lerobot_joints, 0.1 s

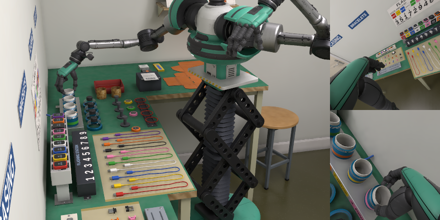R joints 24 51 -13 77 60 -58 -14, 547 -446 893, 0 0 -100, 98 18 0, 45, tips 16 15 125, 24 75 125, 6 75 125, -10 43 56, -22 41 51. L joints 97 123 -50 119 111 -92 3, 236 476 1279, 0 0 -100, -100 0 0, 96, tips 15 12 123, 21 -106 124, 4 -106 125, -13 -107 122, -28 -104 102. Torso joints 329. Base. Camera 1070 1506 1634, -44 -81 -39, -88 47 0
{"right_j1.pos": 24.1, "right_j2.pos": 51.1, "right_j3.pos": -12.9, "right_j4.pos": 77.3, "right_j5.pos": 60.5, "right_j6.pos": -57.6, "right_j7.pos": -14.5, "right_grip.pos": 47, "right_thumb_x.pos": 15.7, "right_thumb_y.pos": 14.5, "right_thumb_z.pos": 124.6, "right_index_x.pos": 23.9, "right_index_y.pos": 74.8, "right_index_z.pos": 125.2, "right_middle_x.pos": 6.3, "right_middle_y.pos": 75.1, "right_middle_z.pos": 125.3, "right_ring_x.pos": -10.2, "right_ring_y.pos": 42.7, "right_ring_z.pos": 56.0, "right_little_x.pos": -21.8, "right_little_y.pos": 41.4, "right_little_z.pos": 50.9, "left_j1.pos": 97.3, "left_j2.pos": 123.0, "left_j3.pos": -49.7, "left_j4.pos": 119.2, "left_j5.pos": 110.7, "left_j6.pos": -92.0, "left_j7.pos": 2.7, "left_grip.pos": 100, "left_thumb_x.pos": 15.1, "left_thumb_y.pos": 12.0, "left_thumb_z.pos": 123.1, "left_index_x.pos": 21.1, "left_index_y.pos": -105.7, "left_index_z.pos": 124.2, "left_middle_x.pos": 4.0, "left_middle_y.pos": -106.2, "left_middle_z.pos": 125.3, "left_ring_x.pos": -12.5, "left_ring_y.pos": -106.9, "left_ring_z.pos": 121.6, "left_little_x.pos": -28.1, "left_little_y.pos": -104.4, "left_little_z.pos": 102.2, "t1.pos": 328.8, "forward.pos": 0.0, "left.pos": 0.0, "turn_left.pos": 0.0}

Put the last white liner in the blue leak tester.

{"right_j1.pos": 24.3, "right_j2.pos": 51.3, "right_j3.pos": -12.8, "right_j4.pos": 77.6, "right_j5.pos": 60.5, "right_j6.pos": -58.1, "right_j7.pos": -14.2, "right_grip.pos": 50, "right_thumb_x.pos": 15.7, "right_thumb_y.pos": 14.2, "right_thumb_z.pos": 124.6, "right_index_x.pos": 23.8, "right_index_y.pos": 75.9, "right_index_z.pos": 125.2, "right_middle_x.pos": 6.3, "right_middle_y.pos": 76.5, "right_middle_z.pos": 125.2, "right_ring_x.pos": -10.3, "right_ring_y.pos": 41.5, "right_ring_z.pos": 55.9, "right_little_x.pos": -21.3, "right_little_y.pos": 41.3, "right_little_z.pos": 50.8, "left_j1.pos": 97.3, "left_j2.pos": 123.0, "left_j3.pos": -49.7, "left_j4.pos": 119.2, "left_j5.pos": 110.7, "left_j6.pos": -92.0, "left_j7.pos": 2.7, "left_grip.pos": 100, "left_thumb_x.pos": 15.1, "left_thumb_y.pos": 12.0, "left_thumb_z.pos": 123.1, "left_index_x.pos": 21.1, "left_index_y.pos": -105.7, "left_index_z.pos": 124.2, "left_middle_x.pos": 4.0, "left_middle_y.pos": -106.2, "left_middle_z.pos": 125.3, "left_ring_x.pos": -12.5, "left_ring_y.pos": -106.9, "left_ring_z.pos": 121.6, "left_little_x.pos": -28.1, "left_little_y.pos": -104.4, "left_little_z.pos": 102.2, "t1.pos": 328.8, "forward.pos": 0.1, "left.pos": -0.1, "turn_left.pos": 0.0}
